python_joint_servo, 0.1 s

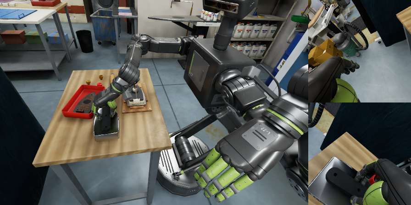R joints 95 -2 -92 77 -123 81 -100, 544 116 927, 3 0 -100, 100 3 3, 28, tips 15 26 124, 24 68 125, 6 68 125, -10 42 56, -22 42 51. L joints -25 77 85 120 87 -115 27, 270 480 1099, 1 0 -100, -97 -26 -1, 96, tips 15 12 123, 21 -106 124, 4 -106 125, -13 -107 122, -28 -104 102. Torso joints 338. Base. Camera 462 596 1406, -20 -73 -65, -98 20 6
right.servo_j([1.661, -0.033, -1.609, 1.340, -2.140, 1.409, -1.738])
right.gripper.move(0.028)
right.move_thumb(0.015, 0.026, 0.124)
right.move_index(0.024, 0.068, 0.125)
right.move_middle(0.006, 0.068, 0.125)
right.move_ring(-0.010, 0.042, 0.056)
right.move_little(-0.022, 0.042, 0.051)
left.servo_j([-0.437, 1.343, 1.475, 2.103, 1.513, -2.005, 0.472])
left.gripper.move(0.096)
left.move_thumb(0.015, 0.012, 0.123)
left.move_index(0.021, -0.106, 0.124)
left.move_middle(0.004, -0.106, 0.125)
left.move_ring(-0.013, -0.107, 0.122)
left.move_little(-0.028, -0.104, 0.102)
torso.move(0.338)
base.move(0.000, 0.000, 0.000)

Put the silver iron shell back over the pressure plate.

right.servo_j([1.663, -0.034, -1.607, 1.338, -2.137, 1.411, -1.741])
right.gripper.move(0.013)
right.move_thumb(0.019, 0.063, 0.108)
right.move_index(0.021, 0.048, 0.118)
right.move_middle(0.005, 0.048, 0.117)
right.move_ring(-0.011, 0.041, 0.057)
right.move_little(-0.021, 0.041, 0.051)
